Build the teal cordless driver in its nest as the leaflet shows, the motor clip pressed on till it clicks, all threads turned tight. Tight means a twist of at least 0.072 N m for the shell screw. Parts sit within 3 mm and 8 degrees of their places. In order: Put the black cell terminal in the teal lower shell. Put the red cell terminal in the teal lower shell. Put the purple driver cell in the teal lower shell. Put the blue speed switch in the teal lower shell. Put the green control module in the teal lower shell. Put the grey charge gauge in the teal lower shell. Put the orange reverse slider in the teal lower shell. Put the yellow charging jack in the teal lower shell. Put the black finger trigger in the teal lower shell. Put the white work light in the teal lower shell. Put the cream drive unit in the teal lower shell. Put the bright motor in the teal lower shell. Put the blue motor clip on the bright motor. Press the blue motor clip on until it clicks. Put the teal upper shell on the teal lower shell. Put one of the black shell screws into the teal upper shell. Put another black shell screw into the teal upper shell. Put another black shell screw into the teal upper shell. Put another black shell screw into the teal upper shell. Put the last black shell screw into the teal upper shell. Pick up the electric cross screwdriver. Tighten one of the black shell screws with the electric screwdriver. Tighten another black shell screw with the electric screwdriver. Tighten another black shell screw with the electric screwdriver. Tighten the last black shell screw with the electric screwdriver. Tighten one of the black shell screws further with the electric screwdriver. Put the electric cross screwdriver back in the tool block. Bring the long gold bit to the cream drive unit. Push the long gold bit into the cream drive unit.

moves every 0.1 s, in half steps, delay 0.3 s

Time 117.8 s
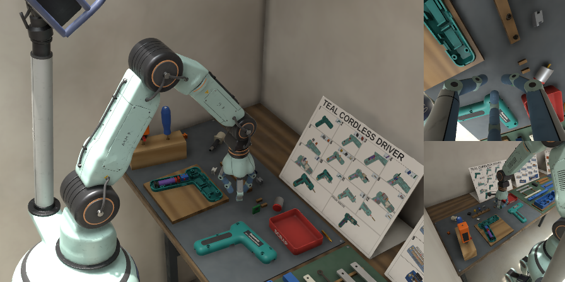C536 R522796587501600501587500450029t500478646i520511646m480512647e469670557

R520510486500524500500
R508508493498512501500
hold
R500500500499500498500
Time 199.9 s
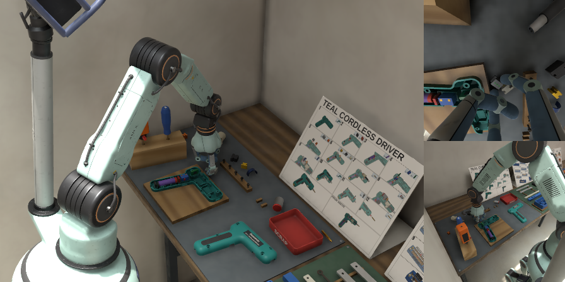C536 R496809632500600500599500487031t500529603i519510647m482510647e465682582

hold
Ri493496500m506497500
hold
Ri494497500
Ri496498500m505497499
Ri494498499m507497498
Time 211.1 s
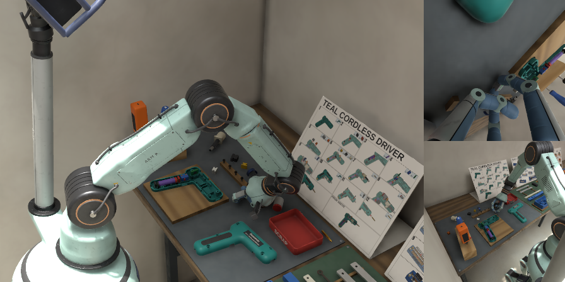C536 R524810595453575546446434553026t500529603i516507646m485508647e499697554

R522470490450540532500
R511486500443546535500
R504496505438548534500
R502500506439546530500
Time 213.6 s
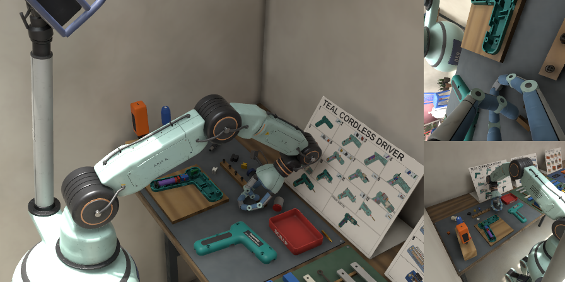C536 R523807589427565482563576518027t500529603i516508647m485508647e504717570

R500506500
hold
R500500500
hold
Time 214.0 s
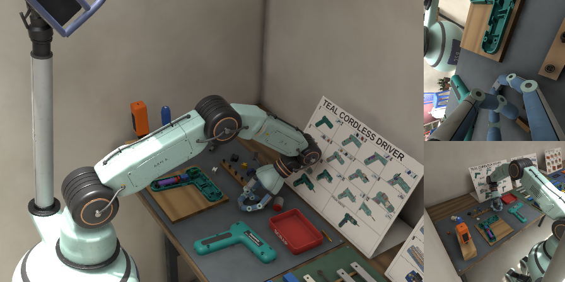C536 R523808589427565482563576518027t500529603i516508647m485508647e504718570

hold
hold
hold
hold
Ri502501500m498501500
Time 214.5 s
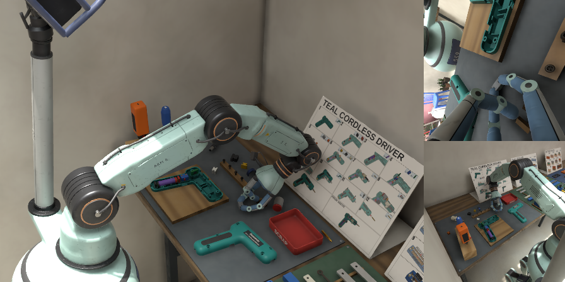C536 R523808589427565482563576518026t500529603i516508647m485508647e504718570

Ri509505500m492504499
Ri507504499
Ri507505498m493505498
Ri503503500m495504501
Ri500502501m498502501
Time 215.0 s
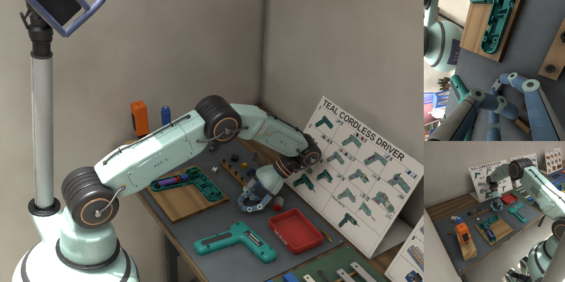C536 R523808589427566482563576518032t500529603i520510647m482510646e504718570

hold
Rm501500501
hold
Rm502500501
hold
Rm501501500
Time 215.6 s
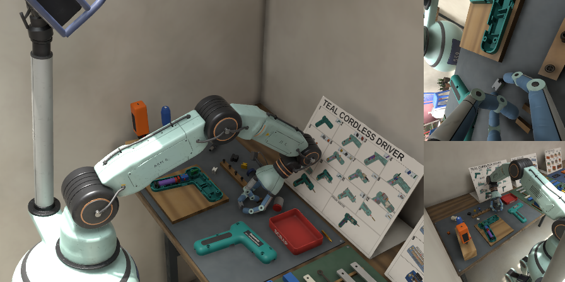C536 R523808589427566482563576518039t500529603i524514647m477513647e504718570

hold
R503500501m499502499
R507496502m497503499
R510490503m497502499
R514484503506496498500m499500500
R517482504512492493500
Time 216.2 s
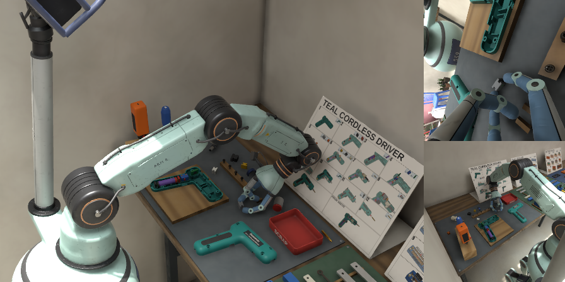C536 R523808590427566482563576518038t500529603i523513647m478513647e504718570

R514480503521482483500
R510480503531472475500
R505480502539462468500m501499500
R503482501541454463500
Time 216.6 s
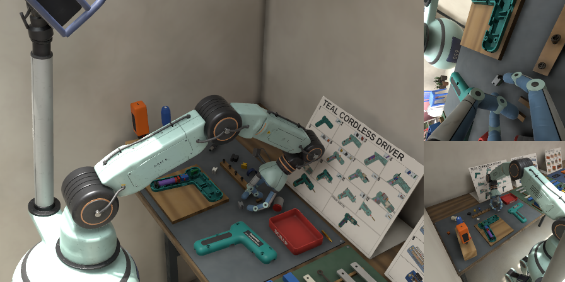C536 R526805590429568483564573523040t500529603i523513647m476514646e504717570

R500484500538450460500
R498486501536448459500
R498488501529446459500
R498490501523448459500
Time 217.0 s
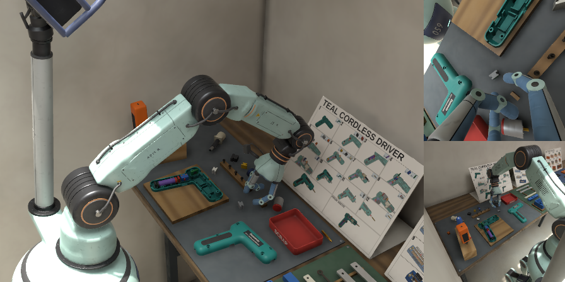C536 R529802591450586488567547558039t500529603i523514647m477514646e495698567

R498494501517456466500
R498498501513464472500
R500502500507474480500
R500504500503484486500
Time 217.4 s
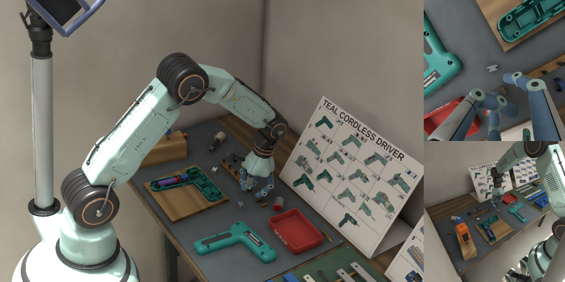C536 R529800591483598495545512588039t500529603i523514647m477513646e481681563

R500504500
hold
hold
Rt500496510i498499500m501499500
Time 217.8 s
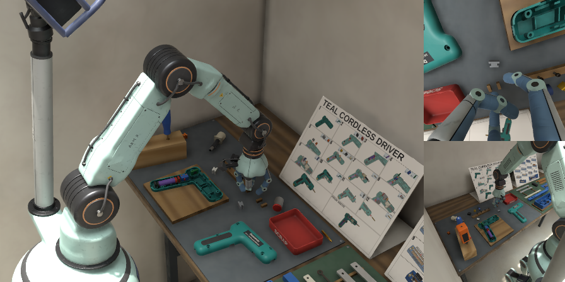C536 R529800591499600500527500596039t500529603i523514647m477513646e475676560

Rt500484526
Rt500483527
Rt500484518
Rt500483512
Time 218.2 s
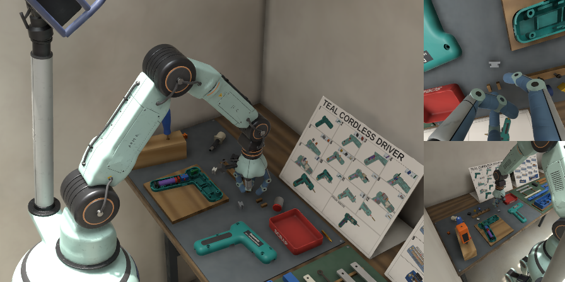C536 R529800591500600500526500596038t500528605i523513647m478513646e475676560

Rt500483510
Rt500484508
Rt500489502
Rt500489502
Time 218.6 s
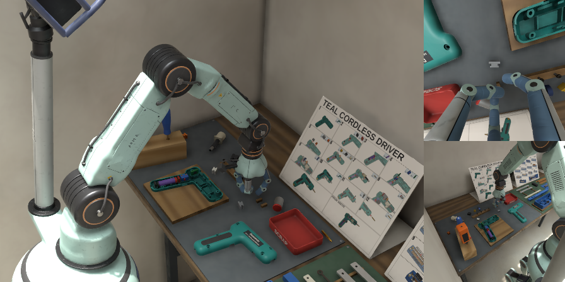C536 R529800591500600500527500596023t500508632i522512647m478512646e475676560

Rt500489501
Rt500492500
Rt500489505
Rt500491506
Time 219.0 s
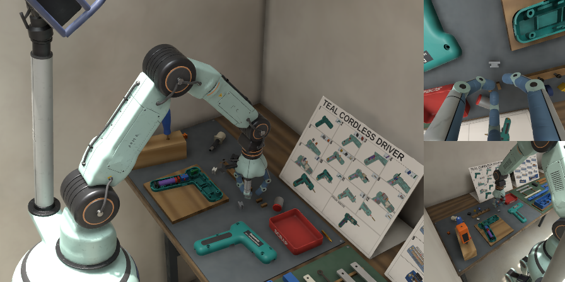C536 R529800591500600500527500596023t500491640i522512647m478512646e475676560

hold
hold
hold
hold
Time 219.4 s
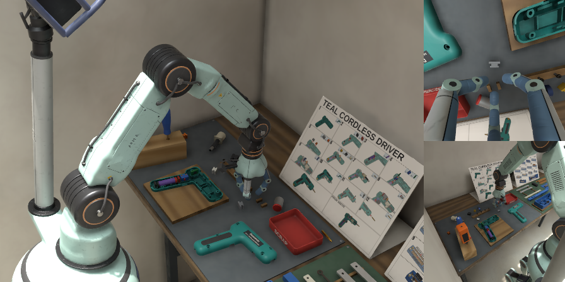C536 R529800591500600500527500596032t500478645i522512647m478512646e475676560

R497506499
R493512498
R488518496
R483526496
R488530496500502500500
R492528497
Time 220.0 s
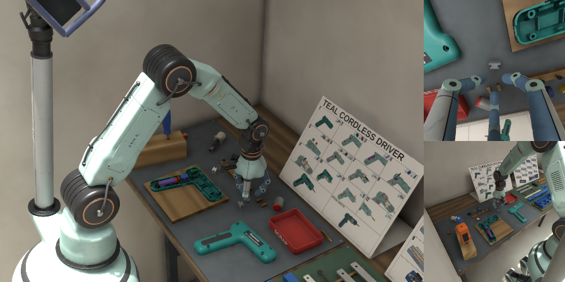C536 R529801591500600500527500596034t500475646i522512647m478512646e475676561

R497520499
R498514501
R500506500
hold
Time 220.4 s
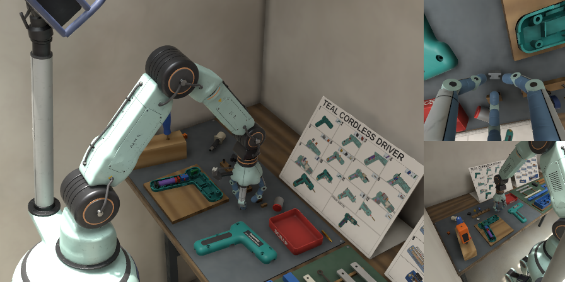C536 R526807590500600500527500596034t500475646i522512647m478512646e477678562

hold
R500500500
Rt500507500i493496499
hold
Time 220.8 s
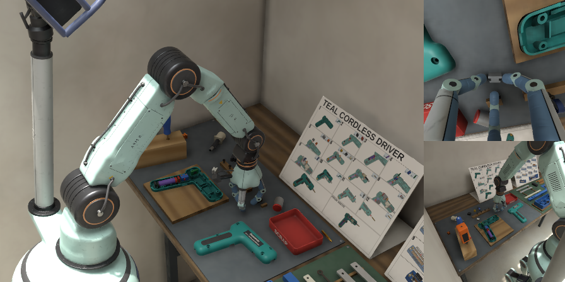C536 R526809590500600500527500596034t500475646i522512647m478512646e478679562

Rt500506500i494497500
Rt500503500i497498500
Rt500504500i496497500
Rt500506499i495495499
Rt500507498i494494498
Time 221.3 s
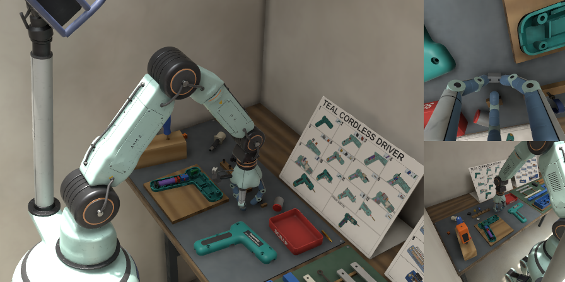C536 R526809590500600500527500596026t500481647i516510647m478512646e478679562

Ri494492497
Rt500506497i494491495
Rt500506496i495490494
hold
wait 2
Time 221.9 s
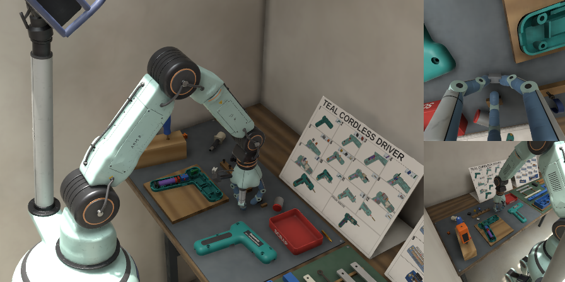C536 R526809590500600500527500596024t500483647i515510647m478512646e478679562

R494490507500498500500
R485478516500496500500
R467476538500492500500
R449478562500486500500
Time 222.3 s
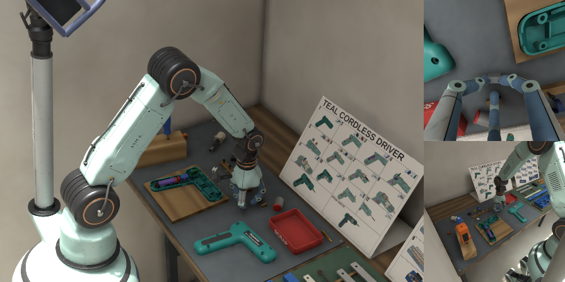C536 R526809590500600500527500596025t500482646i516509646m478512646e478679562

R434482581499482503500
R427484588499480503500
R422484592501480502500
R425484589501480502500
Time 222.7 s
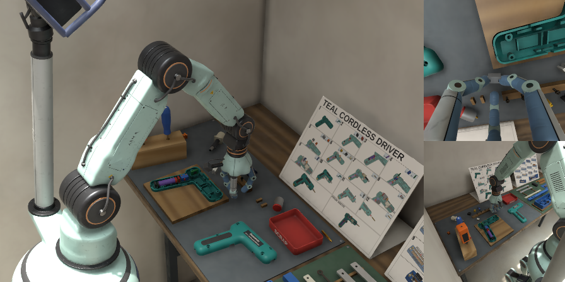C536 R517804601500600500519500598025t500482646i516509646m478512646e472676564

R437490577501482502500
R451498562501486502500
R467508538501492502500
R482512520501496502500
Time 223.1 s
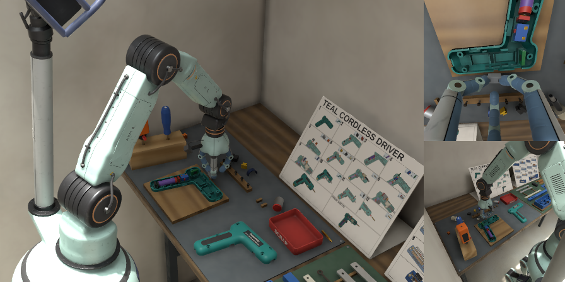C536 R501800620499600499505501600025t500482646i516509646m478512646e465675572

R493508509
hold
hold
hold
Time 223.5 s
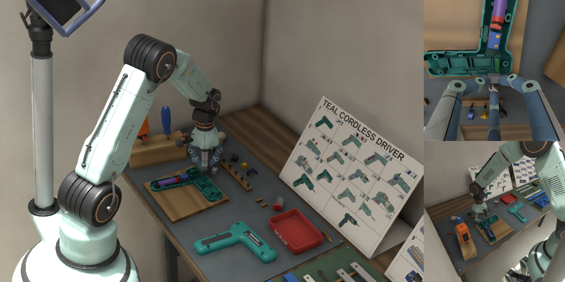C536 R495802628499600499499501600025t500482646i516509646m478512646e463677577

R502502499
R502504499
R500506500497498499500
R500506500
R501504502497500499500
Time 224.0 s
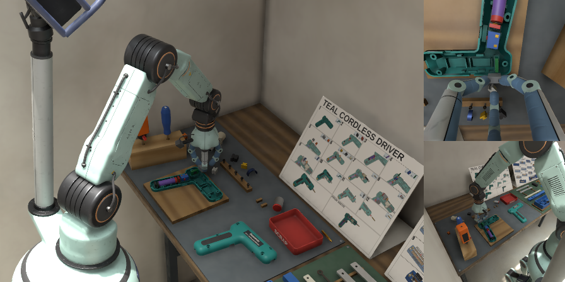C536 R495802628498600499499501600025t500482646i516509646m478512646e463677577

R500504500
hold
R500502500
R500502500
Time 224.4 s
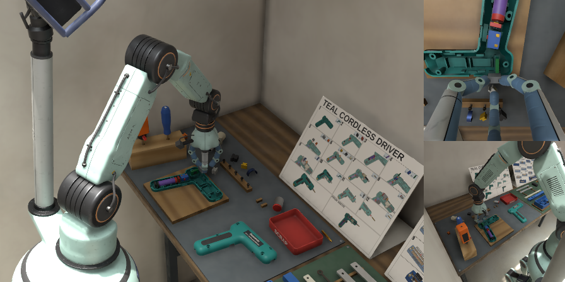C536 R495803628499600497498503600025t500482646i516509646m478512646e463678578

R500502500
R500502500
R500504500
hold
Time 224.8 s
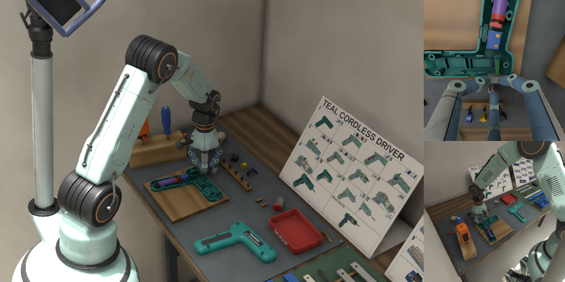C536 R495804628499600497498503600025t500482646i516509646m478512646e463678578

R500502500
R500502500
hold
R500500500
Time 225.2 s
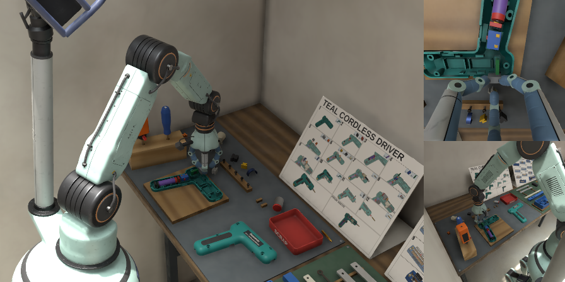C536 R495805628499600497498503600025t500482646i516509646m478512646e464678579

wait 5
Rt500496500i503502500
Rt500493500i506503500
Rt500490500i508505500
Rt500494500
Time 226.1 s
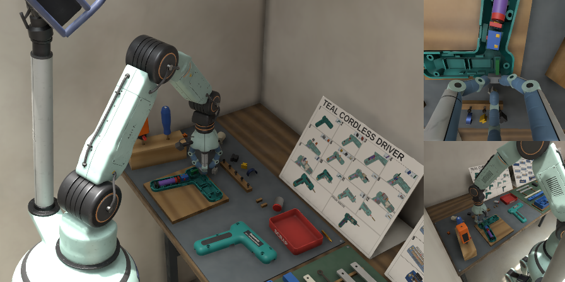C536 R495805628499600497498503600025t500482646i516509646m478512646e464679579

Rt500501500i501500500
Rt500505500i497498500
Ri493495500
Ri491495500
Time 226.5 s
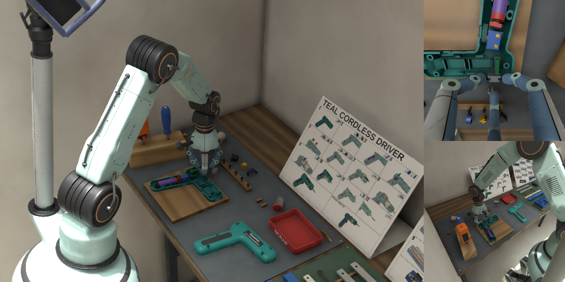C536 R495805628499600497498503600036t500473646i522513646m478512646e464679579

Rt500501500i496498500
Ri499500500
Rt500501500i503502500
Rt500502500i506504500
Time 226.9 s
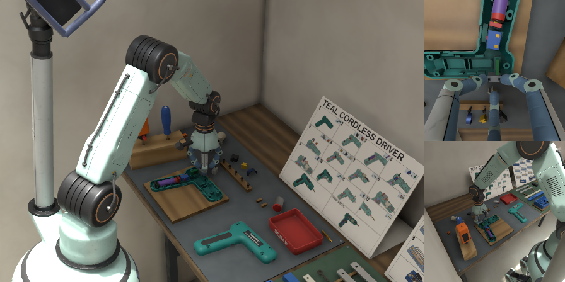C536 R495805628499600497498503600029t500478646i517510646m478512646e464679579

Rt500501500i508504500
Ri503501500
Ri500499500
R501494502t500499500i496497500
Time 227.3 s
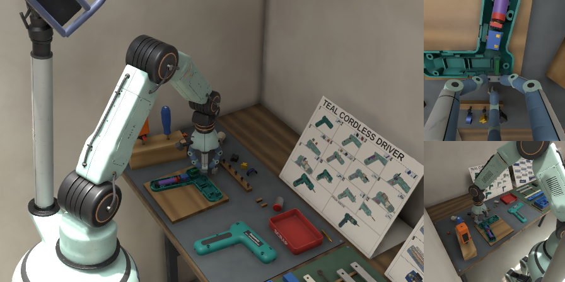C536 R495805628499600497498503600029t500479646i518511646m478512646e464679579

R501486502500498500500i494496500
R501478508500496500500i497499500
R499474520500492500500t500499500i500501500
R498478550503476501500i502502500
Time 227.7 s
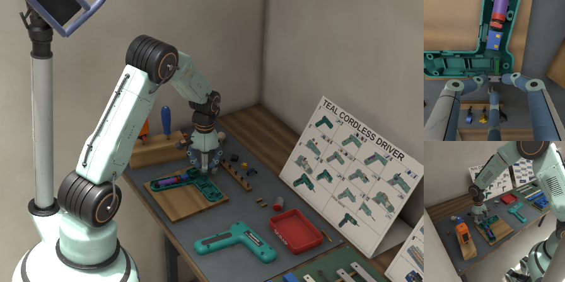C536 R495804628499600497498503600030t500479646i520511646m478512646e464678578

R498484584505460502500
R498490612505450502500
R497496627507442502500
R497500632507438502500
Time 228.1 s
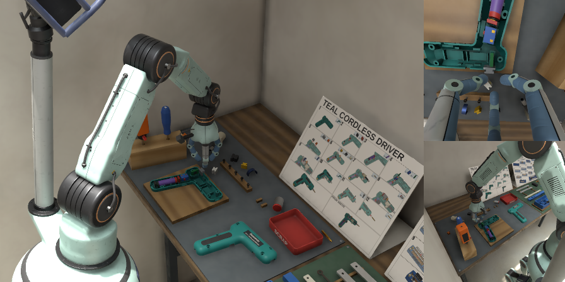C536 R495799634499600498489502599029t500478646i518511646m478512646e462678579

R494502631508440499500
R474502617510434498500
R448502593510430498500
R429502551508438499500
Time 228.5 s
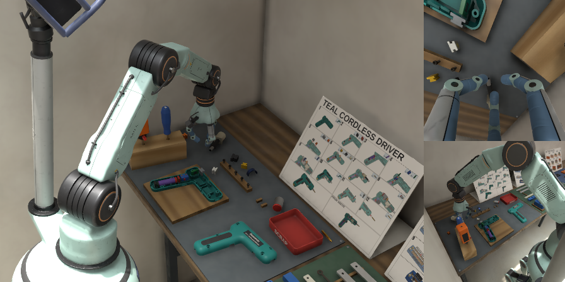C536 R495798660498600501449498586030t500478646i519511646m478512646e463690592

R421504507506452498500
R439506485504470499500
R463510488502484499500
R483510496500492500500
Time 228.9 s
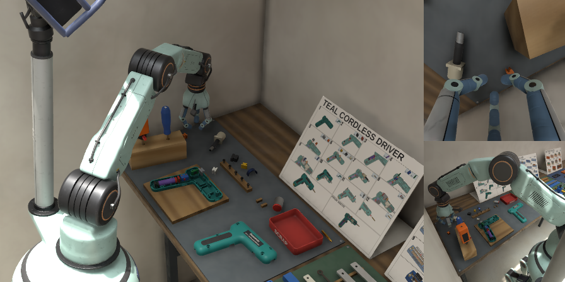C536 R485799680496600505415494552030t500478646i519511646m478512646e459699602

hold
hold
hold
R500500500t500501500i499499500m504498500
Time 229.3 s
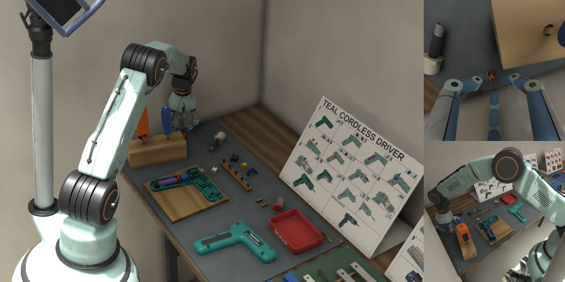C536 R475800678497600506407495537030t500478646i519511646m478512646e455695601

hold
hold
Rt500501500m501499500
hold
hold
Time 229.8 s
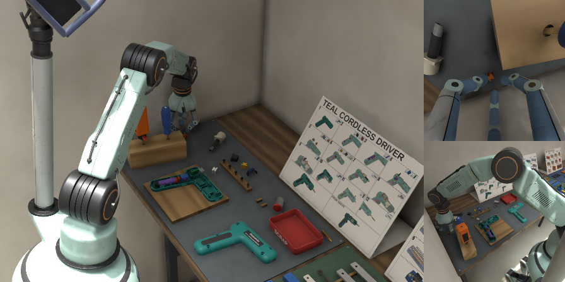C536 R475800678496600506407495537027t500478646i518511646m481511646e455695601

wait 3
R500506500
R500514500500502500500
R499520498500504500500
R499522498500504500500
R500514500
hold
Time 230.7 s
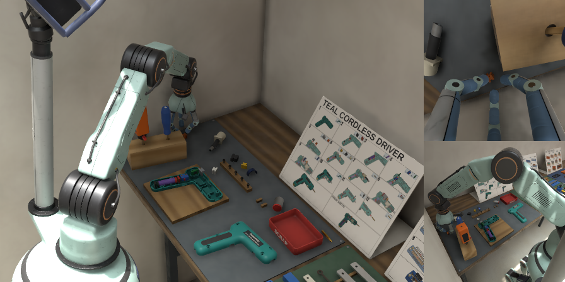C536 R475802678496600506408495538026t500479646i518510646m482510646e455696602

hold
R500500500
R500504500
R500508500
R501510502
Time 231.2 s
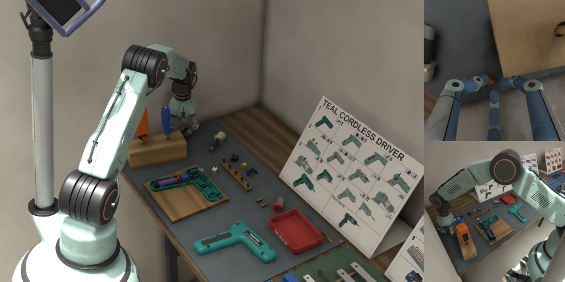C536 R475805678497600506408495540026t500479646i518510646m482510646e456697602

R499512503
R498512501
R500512500
R500508500
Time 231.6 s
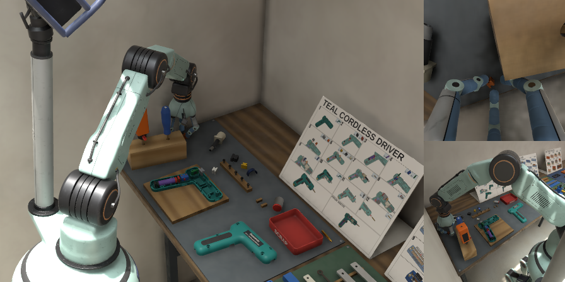C536 R475807678497600506408495540026t500479646i518510646m482510646e456698603

R501506502
hold
R500502500
hold
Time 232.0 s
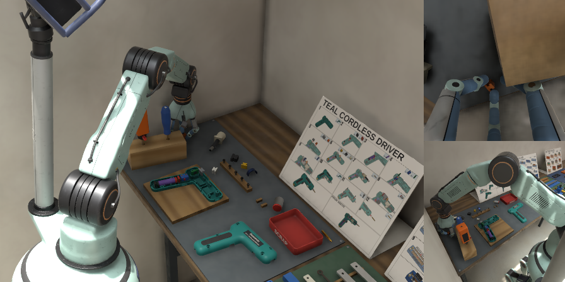C536 R475809678497600506408495540026t500479646i518510646m482510646e456699604

hold
Rt500507500m507497500
hold
Ri500500501m506497500
Rt500503500
Rt500504500m504496500
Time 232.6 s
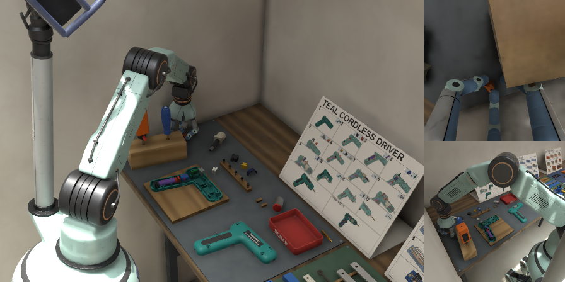C536 R475809678497600506408495540024t500480646i518510646m483510646e456699604

Rt500505499m505494498
Rt500506499m506492498
Rt500507498m507491496
Rt500507496m507490494
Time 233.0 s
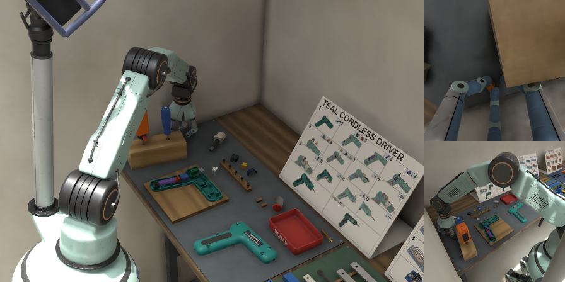C536 R475809678497600506408495540018t500485647i518511647m487509648e456699604

Rt500507495
hold
hold
R500484500
R501464497
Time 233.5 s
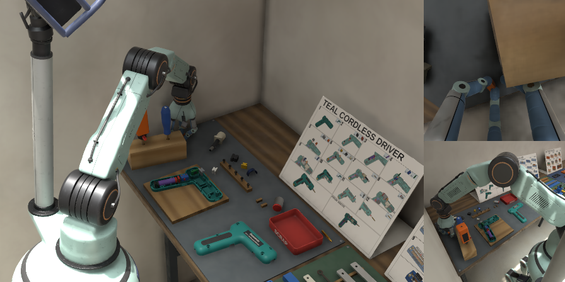C536 R475809678497600506408495540017t500486647i518510647m488508647e456699604

R502438495500502500500
R505418490500508500500
R510418477498530501500
R517432461495556504500
